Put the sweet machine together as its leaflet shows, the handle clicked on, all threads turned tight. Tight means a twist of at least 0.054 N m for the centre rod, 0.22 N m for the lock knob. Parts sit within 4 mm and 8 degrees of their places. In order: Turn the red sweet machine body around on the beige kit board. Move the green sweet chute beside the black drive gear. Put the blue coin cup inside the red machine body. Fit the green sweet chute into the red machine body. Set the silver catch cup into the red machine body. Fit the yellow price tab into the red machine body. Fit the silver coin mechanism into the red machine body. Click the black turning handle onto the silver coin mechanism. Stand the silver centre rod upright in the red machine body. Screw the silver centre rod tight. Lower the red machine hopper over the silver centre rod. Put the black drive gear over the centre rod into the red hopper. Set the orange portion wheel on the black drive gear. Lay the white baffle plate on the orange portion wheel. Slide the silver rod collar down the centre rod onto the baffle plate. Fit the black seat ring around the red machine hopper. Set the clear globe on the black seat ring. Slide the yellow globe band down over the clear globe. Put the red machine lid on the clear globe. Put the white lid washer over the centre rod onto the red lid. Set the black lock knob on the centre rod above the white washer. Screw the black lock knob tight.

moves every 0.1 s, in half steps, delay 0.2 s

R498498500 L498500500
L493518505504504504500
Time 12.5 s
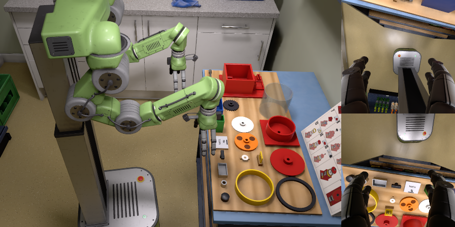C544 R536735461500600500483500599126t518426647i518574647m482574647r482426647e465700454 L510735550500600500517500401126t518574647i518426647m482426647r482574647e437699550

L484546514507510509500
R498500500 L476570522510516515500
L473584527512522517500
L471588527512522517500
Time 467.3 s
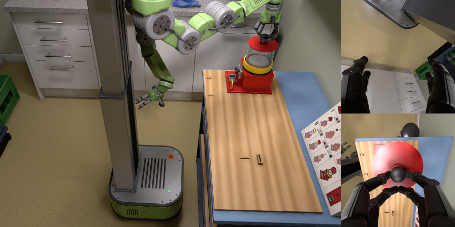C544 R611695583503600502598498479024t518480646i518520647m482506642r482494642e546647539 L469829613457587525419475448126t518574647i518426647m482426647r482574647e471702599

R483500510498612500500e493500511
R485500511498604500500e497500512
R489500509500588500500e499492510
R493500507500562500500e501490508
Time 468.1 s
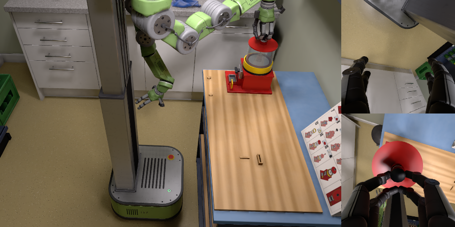C544 R607695586503600498527498404024t518480646i518520647m482506642r482494642e544646542 L469829613457587525419475448126t518574647i518426647m482426647r482574647e471702599

R497500494500490500500t500503499i500495499m500499500r500501500
R499500492500466500500t500499500i500501500m500501500r500499500
R501500488500438500500t500499500r500499500
R505500486500412502500t500498500i500502500m500502500r500498500
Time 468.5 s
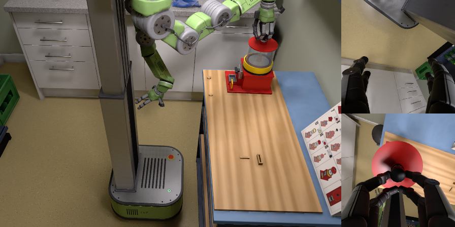C544 R607695586504600499537497407026t519479646i518521647m482507643r482493643e544647542 L469829613457587525419475448126t518574647i518426647m482426647r482574647e471702599

R511498485500394502500t500498500i500502500m500502500r500497500e511522493
R513498487502386500500t500495500i500505500m500509501r500491501e516524495 Le504500500
R515498489502386500500t500491500i500510499m500518503r500482503e516518497
R517496492500386500500t500493500i500507499m500518503r500482503e520510500 Le502500500
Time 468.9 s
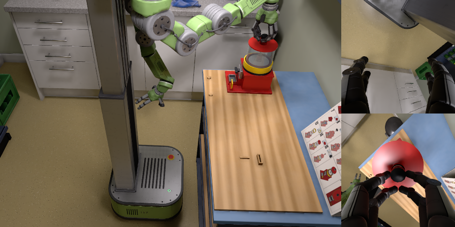C544 R610695583503600502593498464035t519475647i518525647m482512643r482488643e546651540 L469829613457587525419475448126t518574647i518426647m482426647r482574647e471702599

R516498499500386500500t500497500m500514503r500486503
R516496503502386500500m500508501r500492501
R514498505502386500500m500504501r500496501
R513500507502386500500
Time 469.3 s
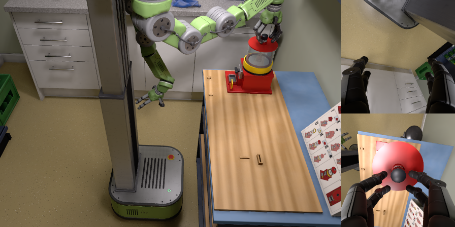C544 R614695584500600503589498545045t519470647i518531646m482528646r482471646e550652541 L469829613457587525419475448126t518574647i518426647m482426647r482574647e471702599

R511498511502388500500m500502500
R507498513500388500500m500501500r500499500
R503498516502386498500
R499498516502386498500
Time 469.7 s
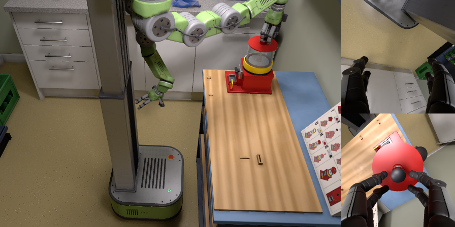C544 R616695586497600503538498593045t519470647i518531646m482530646r482470647e554648543 L469829613457587525419475447126t518574647i518426647m482426647r482574647e471702599

R495498516502386500500
R491496515500386500500
R487496513502386498500
R485498511502386500500
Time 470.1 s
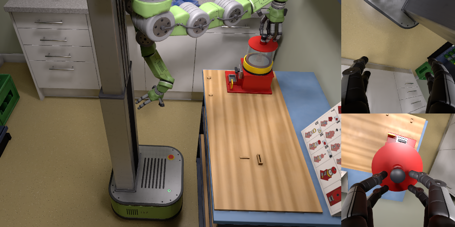C544 R616695590495600500448497585045t519470647i518531646m482530646r482469647e555642546 L469829613457587525419475448126t518574647i518426647m482426647r482574647e471702599

R483500510500386500500
R480498506500386500500
R478500502502386500500
R480498498502388500500
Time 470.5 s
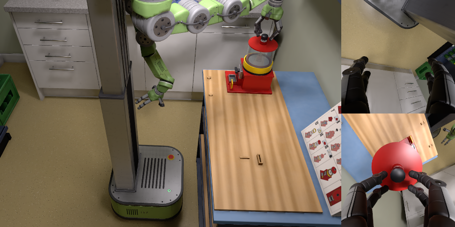C544 R613695592496600498404497528045t519470647i518531646m482530646r482469647e554643548 L469829613457587525419475448126t518574647i518426647m482426647r482574647e471702599

R479498494500390500500t500503500i500498500m500498500r500503500
R481498492500402500500t500509500i500492500m500492500r500508500
R485498491500422500500t500512500i500489500m500488500r500512500
R489498493500456500500t500512500i500489500m500489500r500512500
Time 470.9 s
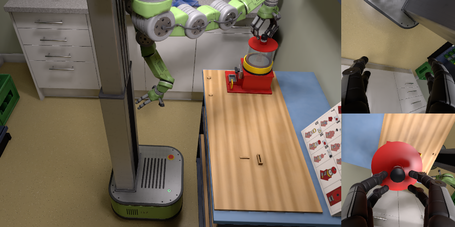C544 R609695592499600496416497447036t519475647i518527646m482527646r482474647e551651549 L469829613457587525419475448126t518574647i518426647m482426647r482574647e471702599

R494498497500484500500t500507500i500489500m500488500r500512500
R496500498t500503499i500498500m500495500r500505500
Rt500507497i500493498m500495498r500505498
Rt500512495i500486494m500491495r500509495
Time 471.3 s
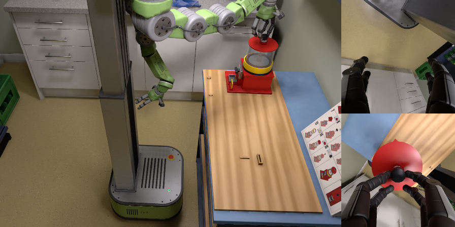C544 R609695591500600496424497436027t519479648i518522647m482515647r482485647e550653548 L469829613457587525419475448126t518574647i518426647m482426647r482574647e471702599

R496500498500506500500t500515494i500482493m500487494r500513493
R500500500500532500500m500490495
R504498504500564500500m500495498r500505498
R510498503500594500500
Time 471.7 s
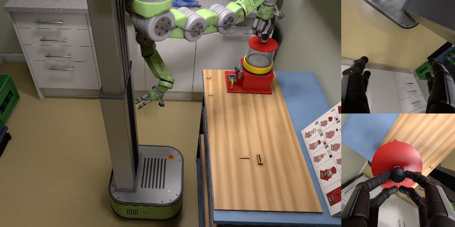C544 R609695592499600496415497448025t519479647i518521646m482506642r482494642e550653548 L469829613457587525419475448126t518574647i518426647m482426647r482574647e471702599

R514498501500612500500
R516498497500620500500
R515498493500622498500
R515498489500622498500
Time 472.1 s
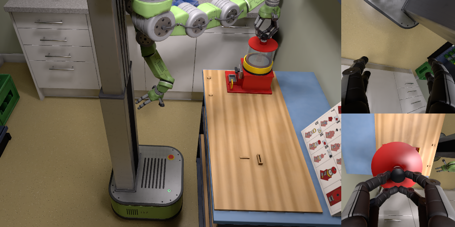C544 R612695592496600497401497513025t519479647i518521646m482507642r482494642e553643548 L469829613457587525419475448126t518574647i518426647m482426647r482574647e471702599

R513498485500624498500
R511498483500622500500
R506498479500620500500
R502498478500620500500
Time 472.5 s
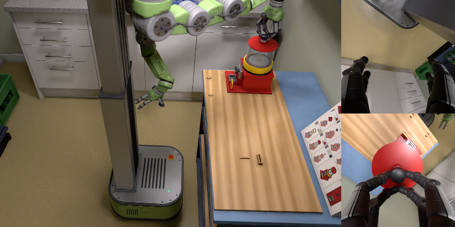C544 R616695590496600501457498590025t519480647i518521646m482507642r482494642e555639546 L469829613457587525419475447126t518574647i518426647m482426647r482574647e471702599

R498498478500620500500
R494498478500620500500
R488498479500620500500
R484498481498620500500
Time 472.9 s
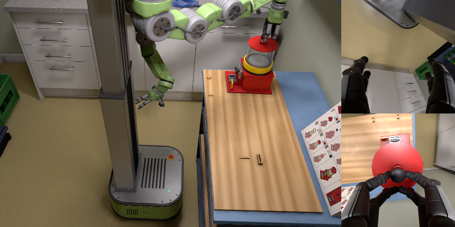C544 R616696586498600504542498591025t519480647i518521646m482507642r482494642e553640542 L469829613457587525419475447126t518574647i518426647m482426647r482574647e471702599

R482498484498620500500
R481498488498620500500
R479498490500620500500
R478498496500620500500
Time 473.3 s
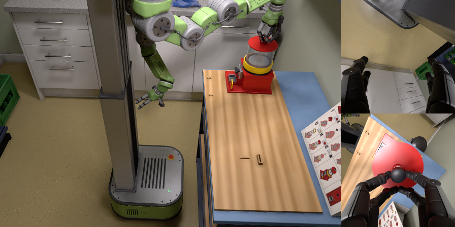C544 R613696583501600503596498527025t519480647i518521646m482507642r482494642e548639539 L469829613457587525419475447126t518574647i518426647m482426647r482574647e471702599

R478498500500620500500
R478498504498620500500
R480498506498616500500
R485498507500602500500
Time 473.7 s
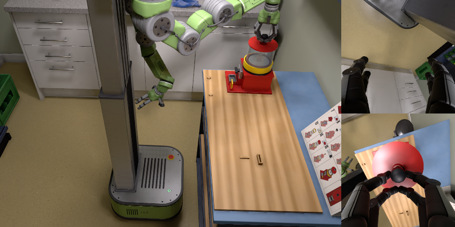C544 R609696584503600501588498452025t519480647i518521646m482507642r482494642e544640539 L469829613457587525419475447126t518574647i518426647m482426647r482574647e471702599

R489498507500582500500
R492498503500550500500
hold
hold
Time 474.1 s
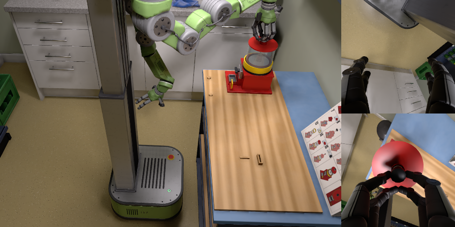C544 R608696586503600499546497411025t519480647i518521646m482507642r482494642e543640541 L469829613457587525419475448126t518574647i518426647m482426647r482574647e471702599

hold
R496498496500498500500t500507498i500491497m500498499r500502499e502508500
R497498494500490500500t499500500i500499500m500499500r500501500e502516500
R499498492500466500500t500499500i500501500m500501500r500499500
R503498488500438500500t500499500i500501500m500502500r500498500
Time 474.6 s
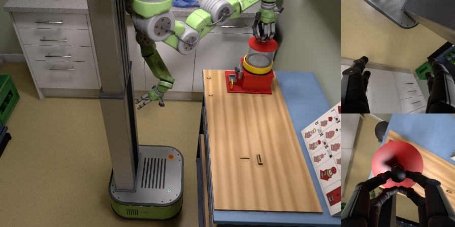C544 R608696586503600499546497411026t519479647i518521646m482507642r482494642e543642541 L469829613457587525419475447126t518574647i518426647m482426647r482574647e470702599

R507500485502410500500t500499500i500502500m500503500r500497500
R513500487502392500500t500498500i500502500m500503500r500497500
R515500489500384500500t500492500i500509500m500515503r500485503
R518498494500384500500m500518503r500482503
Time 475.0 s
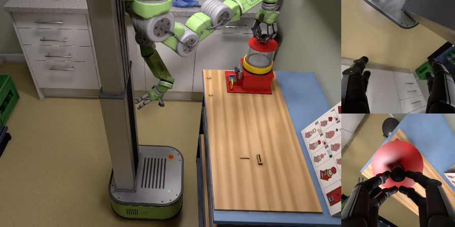C544 R609696584503600501583498445030t519477647i518524646m482509642r482491642e545646539 L469829613457587525419475448126t518574647i518426647m482426647r482574647e470702599

R516498499500384500500i500505500m500517503r500483503
R516496503500384500500m500511502r500489502
R514498505502384500500
R513498507502384500500m500503501r500497501
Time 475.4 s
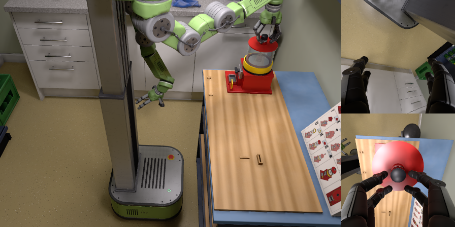C544 R613696583501600503593498536045t519470647i518531647m482527646r482473646e549647540 L469829613457587525419475448126t518574647i518426647m482426647r482574647e470702599

R511498511500384500500
R507498515500384500500r500499500
R503498516502384500500r500499500
R499498516502384500500
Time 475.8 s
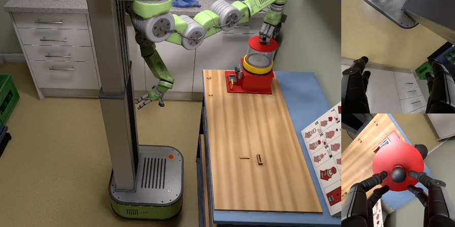C544 R616696586497600503535498594045t519469647i518531647m482530647r482470646e554644543 L469829613457587525419475447126t518574647i518426647m482426647r482574647e470702599

R495496516502384500500
R491496517502384498500
R487498515502384498500
R483500512500384500500
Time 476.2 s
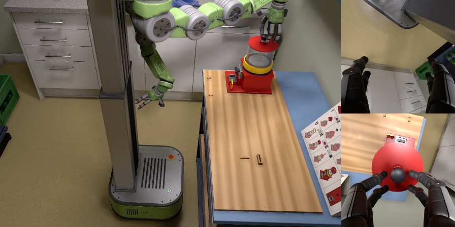C544 R616695590496600501453497588045t519469647i518531647m482530647r482470646e555641546 L469829613457587525419475448126t518574647i518426647m482426647r482574647e470702599

R481498508500384500500
R480498504500384500500
R478498502502384500500
R478498496502386500500t500504499i500497500m500497500r500502500
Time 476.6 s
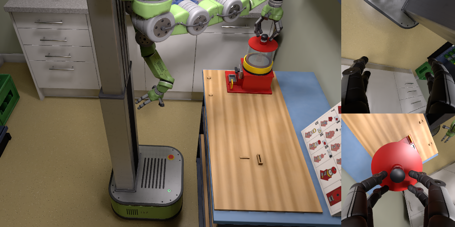C544 R613696592496600498406497533045t519469647i518531647m482530647r482470646e553643548 L469829613457587525419475448126t518574647i518426647m482426647r482574647e470702599

R479500494500400500500t500510499i500492500m500492500r500508500
R485498491500420500500t500513500i500488500m500488500r500512500
R491498493500454500500t500512500i500488500m500488500r500512500
Rt500503500i500488500m500488500r500512500
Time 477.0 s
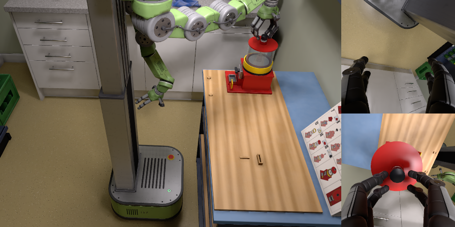C544 R610696592499600496409497458035t519476646i518527647m482526647r482474646e551651548 L469829613457587525419475447126t518574647i518426647m482426647r482574647e470702599

R496500498t500503498i500497498m500498499r500502499
Rt500508497i500489496m500494497r500506497
R496500498500506500500t500514495i500484493m500489494r500510494
R500500500500530500500i500485494m500490495
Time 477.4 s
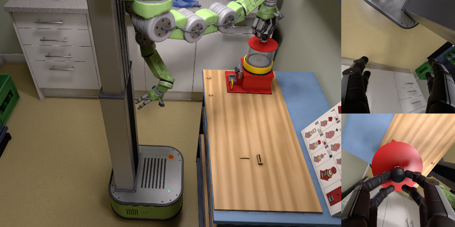C544 R609695592499600496416497446027t519478647i518521647m482515646r482484646e550652548 L469829613457587525419475448126t518574647i518426647m482426647r482574647e470702599

R506500501500562500500i500484494m500493497r500507497
R510498501500592500500t500514495i500483494m500496499r500504499
R514498499500610500500m500497499
R516498497500616500500
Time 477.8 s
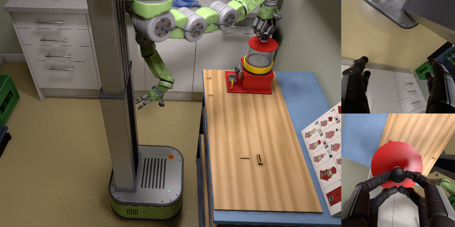C544 R611696592498600496401497484025t519479647i518520646m482507642r482493641e552647549 L469829613457587525419475448126t518574647i518426647m482426647r482574647e470702599

R515498491500618500500
R513498487500618500500e509478491
R511498485500618498500
R508498481500618498500
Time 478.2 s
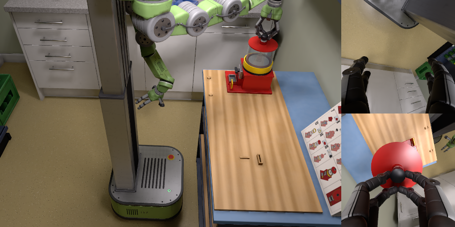C544 R615696591495600499423497563025t519480647i518520646m482506642r482493642e554639547 L469829613457587525419475448126t518574647i518426647m482426647r482574647e470702599

R504498480500618500500
R500498478500618500500
R496498478500618500500e490514483
R492498479500618500500e488526483
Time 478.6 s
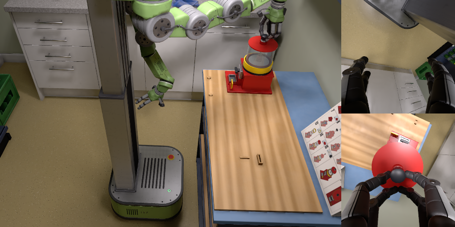C544 R616696588497600502497498600025t519480647i518520646m482506642r482493642e554639544 L469829613457587525419475447126t518574647i518426647m482426647r482574647e470702599

R488498479500616500500e485526485
R484498481498618500500e483524488
R483498486498618500500e481518490
R479500488500618500500e481516492
